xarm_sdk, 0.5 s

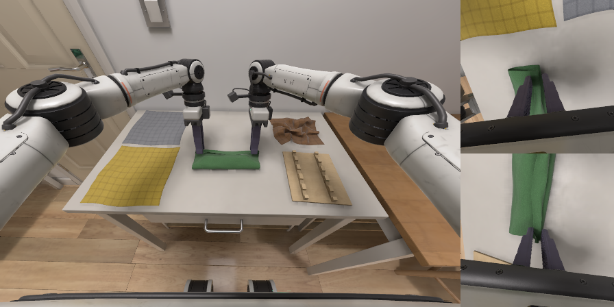R 550 -88 838, -24 0 -97, 97 -2 -24, 17. L 551 114 840, -25 0 -97, 97 -2 -25, 22. Base. Head 0 48. Camera 149 0 1260, 67 0 -74, 0 -100 0
right.set_servo_cartesian([550.0, -88.0, 838.3, -166.1, 0.0, 89.1])
right.set_gripper_position(111)
left.set_servo_cartesian([551.0, 114.3, 840.1, -165.8, 0.0, 89.1])
left.set_gripper_position(146)
base.move(0.0, 0.0, 0.0)
head.move(0.1, 48.1)

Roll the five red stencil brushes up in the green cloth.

right.set_servo_cartesian([549.9, -87.6, 838.7, -166.0, 0.1, 89.1])
right.set_gripper_position(149)
left.set_servo_cartesian([551.0, 114.4, 840.1, -165.6, 0.1, 89.1])
left.set_gripper_position(147)
